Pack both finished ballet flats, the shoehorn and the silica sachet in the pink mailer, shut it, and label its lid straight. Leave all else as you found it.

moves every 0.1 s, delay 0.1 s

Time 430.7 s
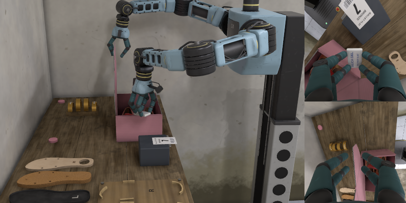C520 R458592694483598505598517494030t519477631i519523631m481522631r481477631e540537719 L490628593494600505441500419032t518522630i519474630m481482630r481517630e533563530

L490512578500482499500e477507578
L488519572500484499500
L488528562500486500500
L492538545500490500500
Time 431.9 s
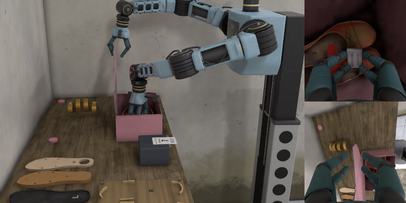C520 R458592694483598505598518494030t519477631i519523631m481522631r481477631e540537719 L484655628496600502465500406032t518522630i519474630m481482630r481517630e531578568

hold
hold
hold
Lm500508498
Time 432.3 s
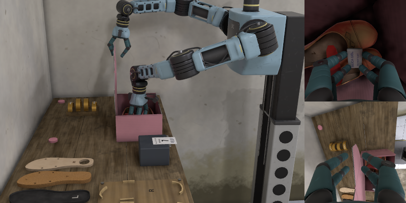C520 R458592694483598505598518494030t519477631i519523631m481522631r481477631e540537718 L485655628495600502465500406032t518522630i519475630m481482630r481517630e531578568

Lt500499500i500503500m500502499r500498499
Lt500508501i500494501m500492501r500509501
Lt500513501i500489502m500485501r500516501
Lt500513501i500488501m500483501r500516501
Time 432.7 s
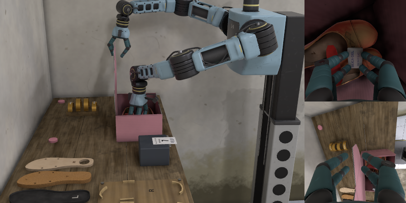C520 R458592694483598505598517494030t519477631i519523631m481522631r481477631e540537718 L484655628495600502465500406033t518525630i519476630m481480630r481520630e531578568

Lt500507501i500492501m500485501r500512501
Li500496500m500494500r500505500
Li500499500m500499500
hold
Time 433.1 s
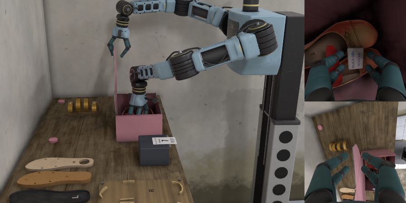C520 R458592694483598505598518494030t519477631i519523631m481522631r481477631e540537719 L484656628495600502465500406052t518534632i519466631m481466631r481534631e531578568

hold
L501498499
L501488499
L502474499e494484492
L504457499e491476487
L507445497e490470482
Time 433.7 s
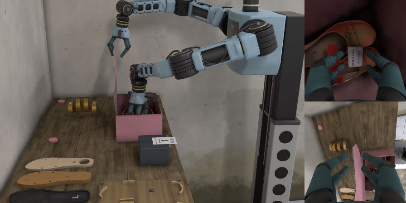C520 R458592694483598505598517494030t519477631i519523631m481522631r481477631e540537719 L484651628495600502465500406052t518534632i519466631m481466631r481534631e529574566

L512437489502504502500
L515434477503509505500
L518437462505516509500
L520443449507521512500
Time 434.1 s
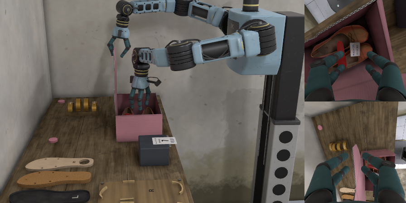C520 R458592694483598505598517494030t519477631i519523631m481522631r481477631e540537719 L488630625491600504460501408052t518534632i519466631m481466631r481534631e527564551

L521448441509524513500
L520450438509525513500
L511452437509527514500e543483420
L499457437509528515500e549486429
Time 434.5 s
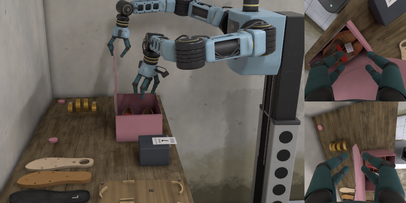C520 R458592694483598505598517494030t519477631i519523631m481522631r481477631e540537719 L494612606479596518437501422052t518534632i519466631m481466631r481534631e537558522

L478465440510529516500
L460474444510528516500
L447482450509526515500
L444487456508523514500
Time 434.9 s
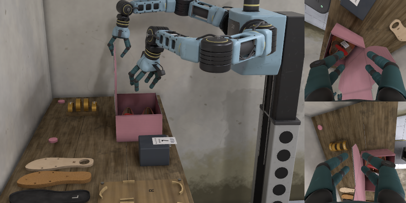C520 R458592693483598505598518494030t519477631i519523631m481522631r481477631e540537718 L487600587471588537416495447052t518534632i519466631m481466631r481534631e551557507

L453490465506519512500
L465493475505514509500
L481496485503508506500
hold
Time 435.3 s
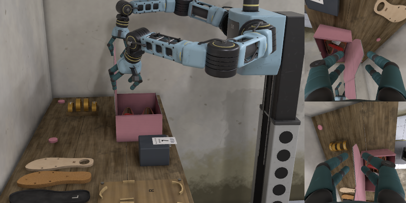C520 R458592693483598505598518494030t519477631i519523631m481522631r481477631e540537719 L471596576470581550407487465052t518534632i519466631m481466631r481534631e552559506

hold
hold
hold
R499514501 L497512508t500494499i500506500m500506500r500494500
